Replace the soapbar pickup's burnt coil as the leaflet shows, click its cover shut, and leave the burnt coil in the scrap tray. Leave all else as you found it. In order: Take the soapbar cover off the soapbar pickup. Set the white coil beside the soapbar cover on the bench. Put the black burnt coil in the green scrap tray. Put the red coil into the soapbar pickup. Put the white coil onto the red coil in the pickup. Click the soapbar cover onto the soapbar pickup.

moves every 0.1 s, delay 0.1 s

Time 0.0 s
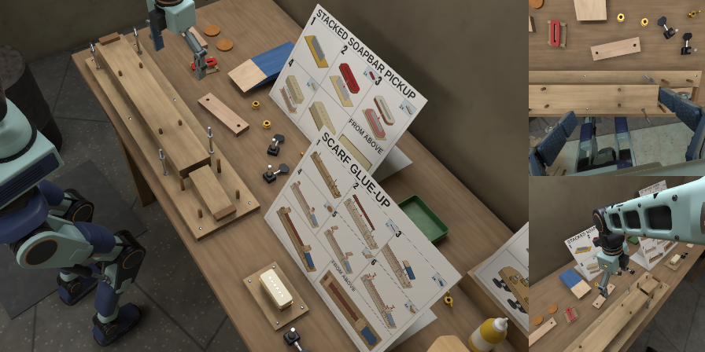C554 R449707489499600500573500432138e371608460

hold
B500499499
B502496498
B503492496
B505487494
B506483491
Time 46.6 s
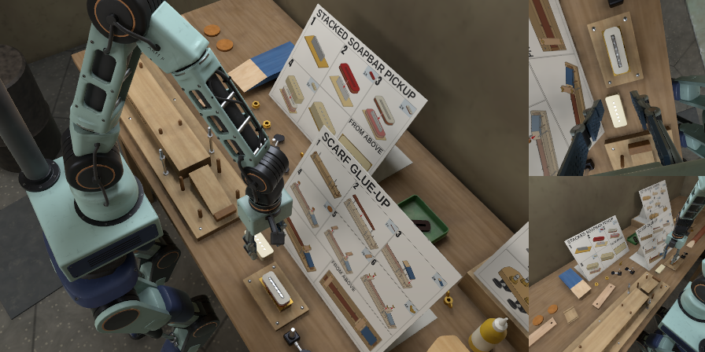C554 R498749393500600500415500448052e447610416

R493518525
R497518509
R499510501
hold
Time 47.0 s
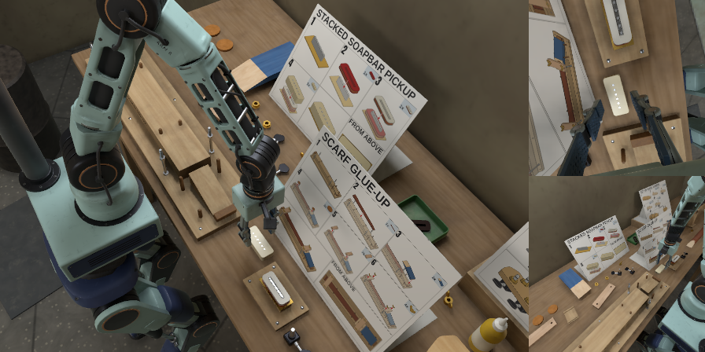C554 R496755400500600500415500448052e450612418

hold
hold
R501507501
R501514501
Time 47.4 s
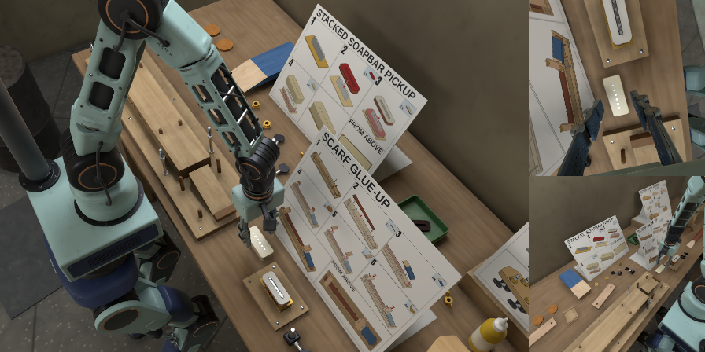C554 R496756400500600500415500447052e451613418

R501515500
R500514500
R499512500
R499511500
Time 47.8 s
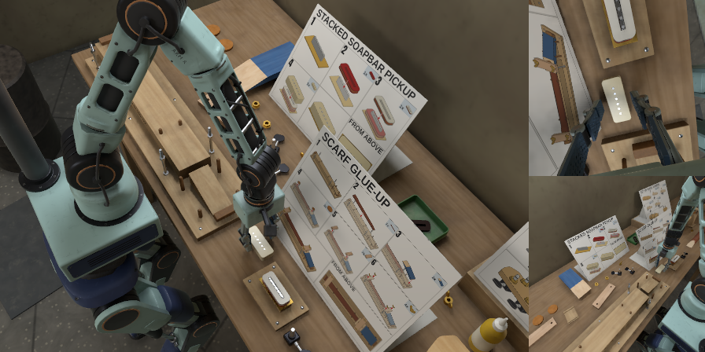C554 R496763400500600500415500447052e457616418

R500506500
hold
hold
R500500500500500500470
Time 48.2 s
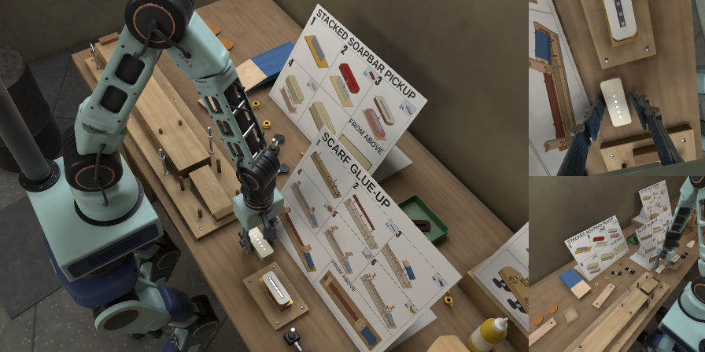C554 R496764400500600500415500447052e459616418

hold
hold
hold
hold
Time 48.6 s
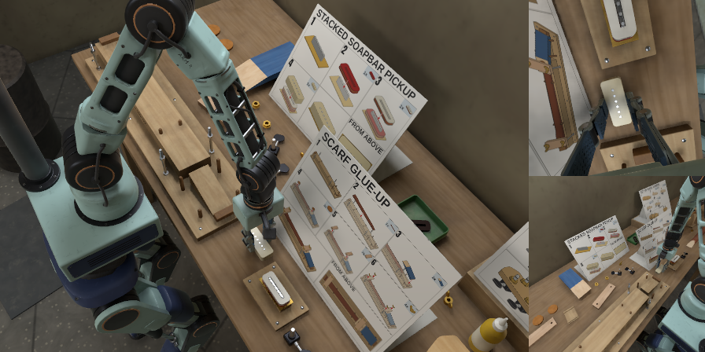C554 R496764400500600500415500447034e459616418

hold
hold
hold
R500491500
R500480500
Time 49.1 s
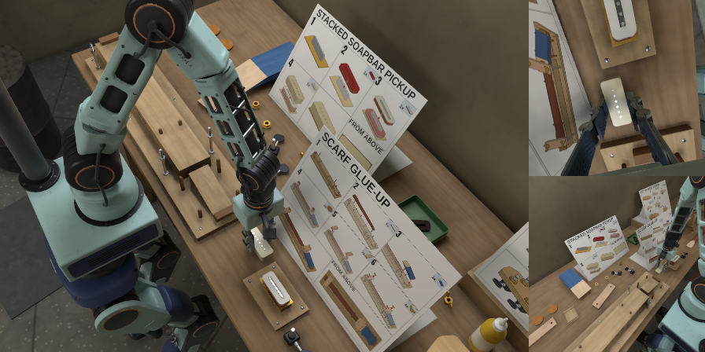C554 R496763400500600500415500447033e457616418

R501468497
R503462492
R507467478
R510477463
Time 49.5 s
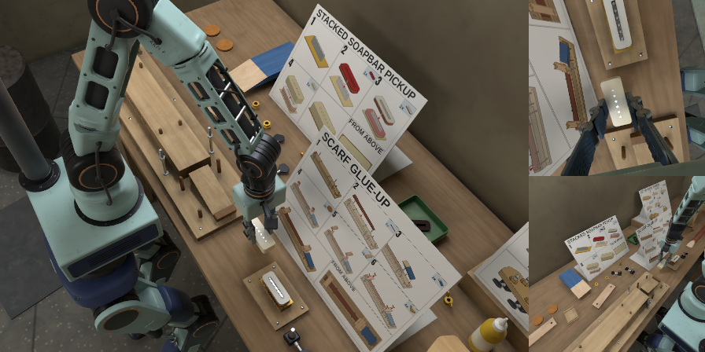C554 R497748395501600500415501447033e445610416

R514489453
R515497451
R514502453
R513505459
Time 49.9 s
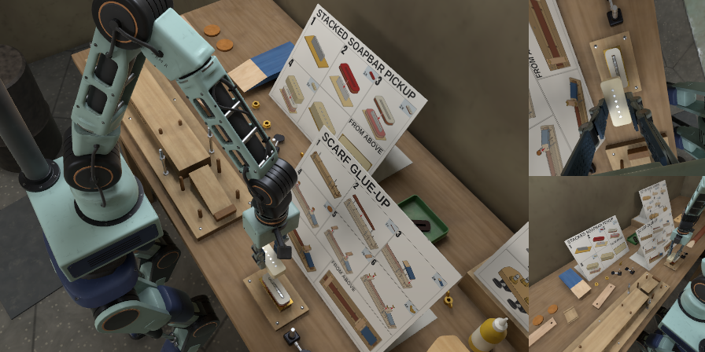C554 R503746375500600501415500448033e453613410

R508510474
R504514488
R502510497
hold
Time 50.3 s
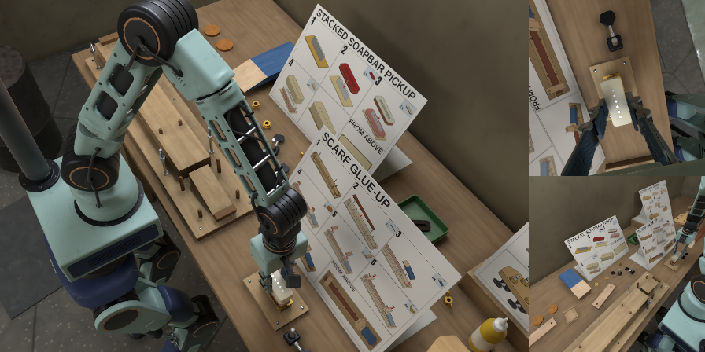C554 R506750367500600500415500447033e460616407

R500500500
hold
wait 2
R500501500
R500502500
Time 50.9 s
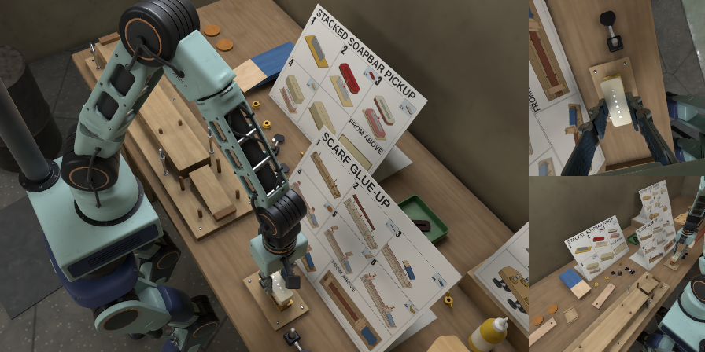C554 R506750367500600500415500447033e460616407

R500504500
R500505500
R500505500
R500505500
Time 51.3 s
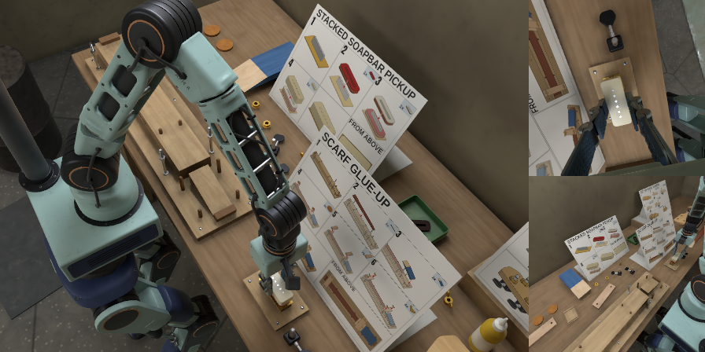C554 R506752367500600500415500447033e461617407

R500505500
R500505500
R500506500
R500506500
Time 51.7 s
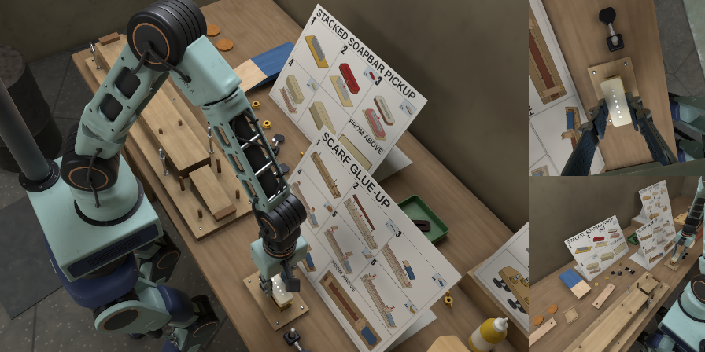C554 R506754367500600500415500447033e463618406

R499505500
R499505500
R500504500
R500500500
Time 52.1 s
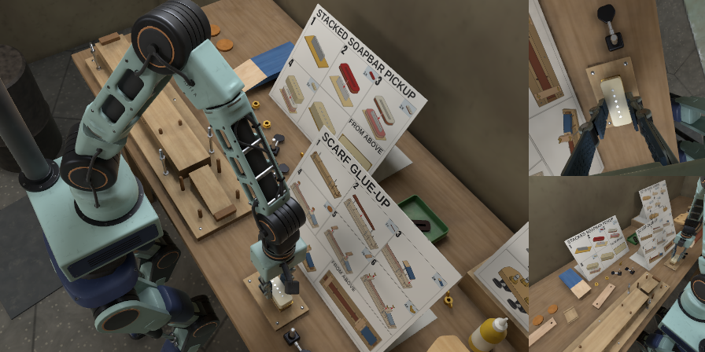C554 R505756367500600500415500448033e464619406

hold
hold
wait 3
R500503500
R500506500
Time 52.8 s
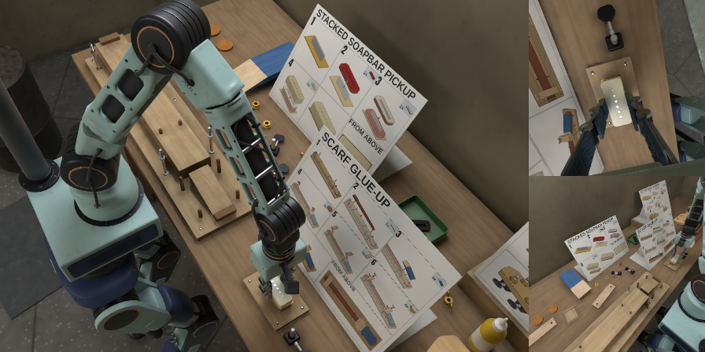C554 R505756367500600500415500447033e464619406

R500509500
R500512500
hold
hold
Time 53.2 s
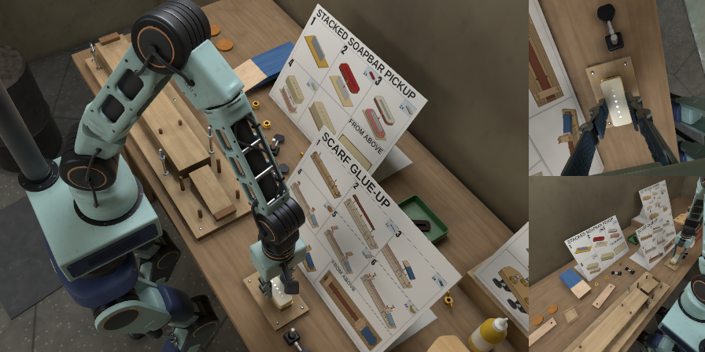C554 R505757368500600500415500448033e464619406

R501508500
R501505500
R500501500
R500499500
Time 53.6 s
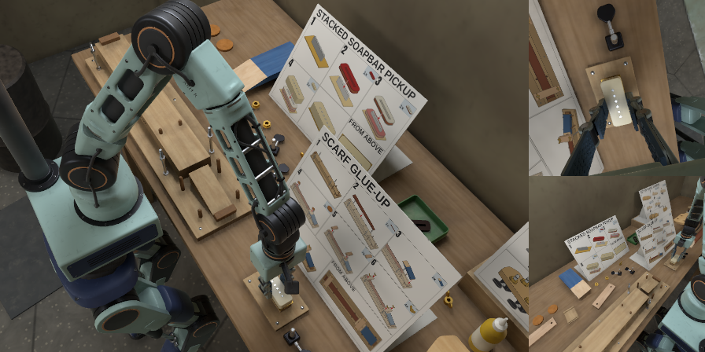C554 R505757368500600500415500447033e464619406

R500498500
hold
hold
R500500500
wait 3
R500500500500500500523
hold
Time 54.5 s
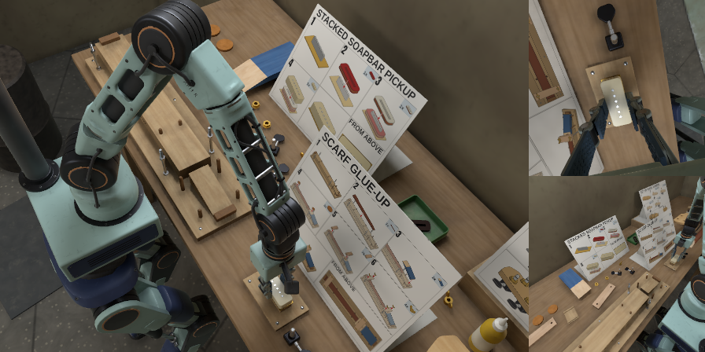C554 R505757368500600500415500447033e464619406

hold
hold
hold
hold
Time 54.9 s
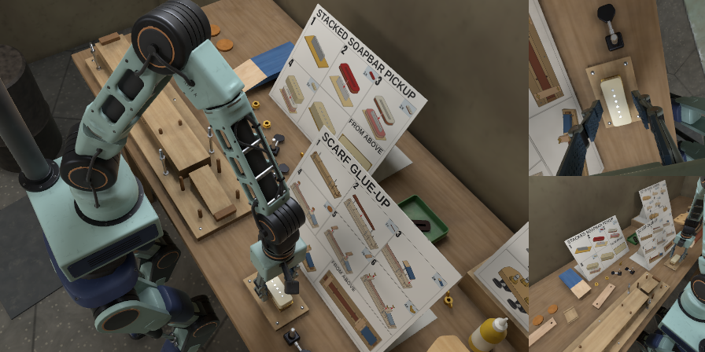C554 R505756368500600500415500447057e464619406

R500497500
R500490500
R500482500
R500473500
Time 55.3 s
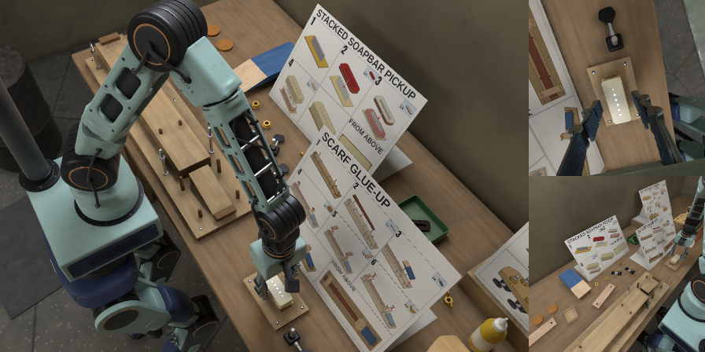C554 R505752368500600500415500447057e461617407

R500468500
R500466500
R500469500
R500478500
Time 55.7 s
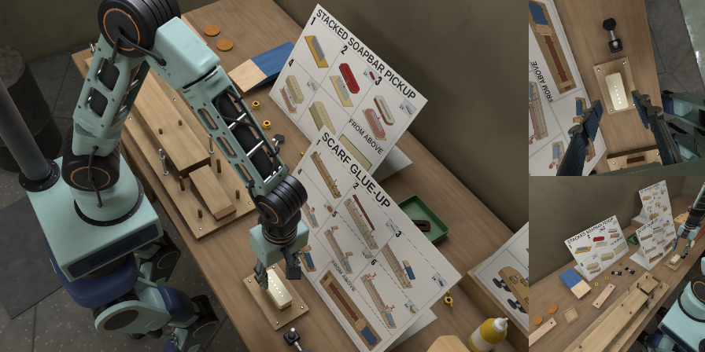C554 R505738367500600500415501448057e451612408

R500487500
R501494499
hold
hold
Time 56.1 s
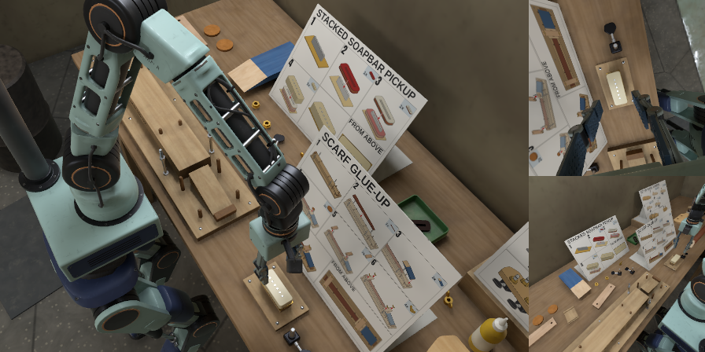C554 R506734367500600500415500447057e448611408

hold
hold
hold
hold
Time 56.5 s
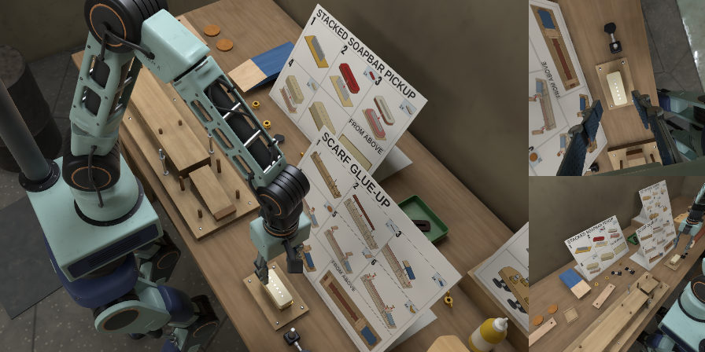C554 R506734367500600500415500447057e449611408

hold
hold
hold
hold
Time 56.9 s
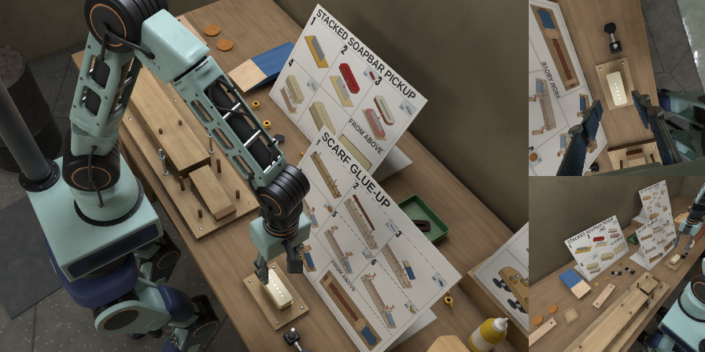C554 R506734367500600500415500447057e449611408

done
